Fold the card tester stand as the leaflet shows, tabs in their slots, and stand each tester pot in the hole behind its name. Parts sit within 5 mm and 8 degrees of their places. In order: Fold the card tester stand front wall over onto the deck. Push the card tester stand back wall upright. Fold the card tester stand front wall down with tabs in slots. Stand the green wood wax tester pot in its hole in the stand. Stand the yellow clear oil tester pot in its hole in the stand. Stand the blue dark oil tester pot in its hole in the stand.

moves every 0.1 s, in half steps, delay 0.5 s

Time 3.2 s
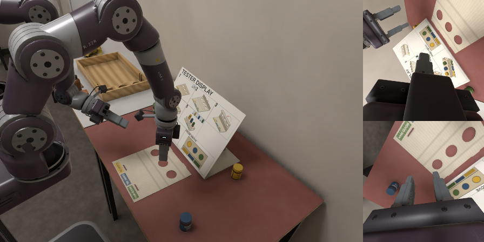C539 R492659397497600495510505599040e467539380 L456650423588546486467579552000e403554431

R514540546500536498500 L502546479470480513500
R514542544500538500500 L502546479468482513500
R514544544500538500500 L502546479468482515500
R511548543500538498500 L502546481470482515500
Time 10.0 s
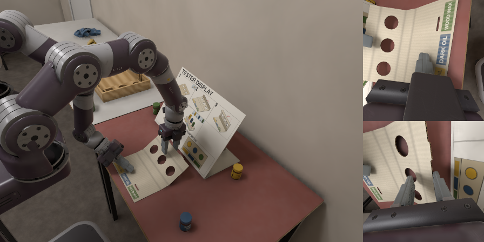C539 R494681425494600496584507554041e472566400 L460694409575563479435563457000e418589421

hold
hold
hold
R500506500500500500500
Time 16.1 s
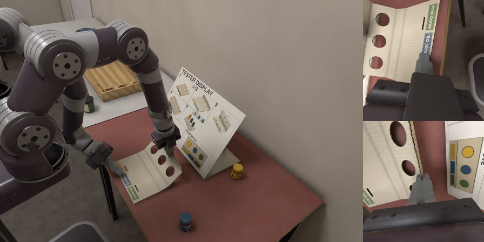C539 R495680417515598509584482552002e468559393 L450692404573565479434562457000e417588416

R500498500498502500540
R500498500498500498538
hold
hold
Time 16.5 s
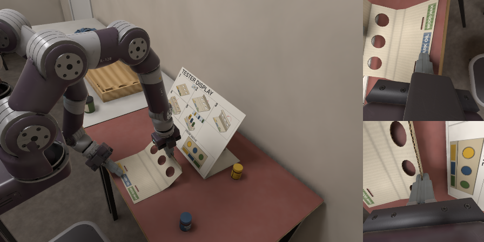C539 R495680417515598510583482552002e469559394 L450694404574564479434562457000e417589416

hold
R497514484495500507500 L498510500
R491542459490500519500 L498514500
R476534446486500521500 L498516500
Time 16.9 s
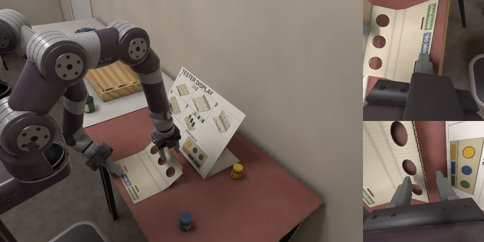C539 R495680417514598510584483552051e469559394 L450694404574564479434562457000e417589416

R452486447490500519500
R430450450492500512500
R416452444 L498516500501500504500
R417468446
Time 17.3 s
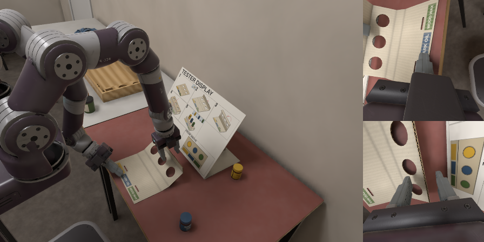C539 R495680417514599509583483552051e470559394 L450694404574564479434562457000e417589416

R417488446
R426504452
R447514464
R464526475
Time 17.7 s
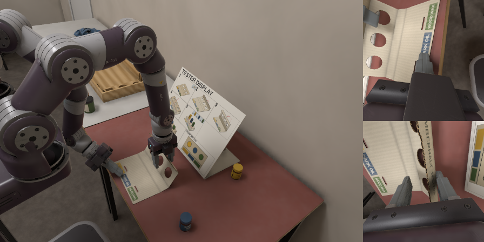C539 R487680406502600501585498553052e472555392 L450694404575563479435563457000e417589416

R469538478
R473548481
R481554488
R498520500
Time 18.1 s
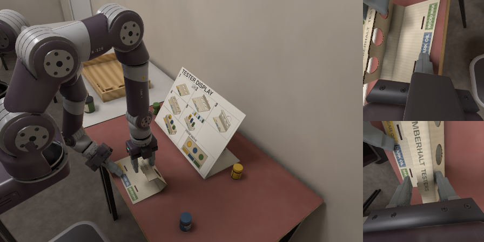C539 R471676396501600501585499553052e466549391 L450694404575563479435563457000e417589416

R512458510
R527416521
R539412530
R556428543
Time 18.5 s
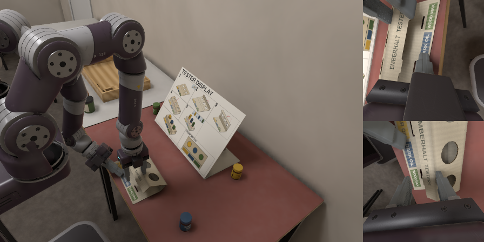C539 R465682392501600501585499553052e467556393 L450694404575563479435563457000e417589416

R574448558
R567470553
R535486529
hold
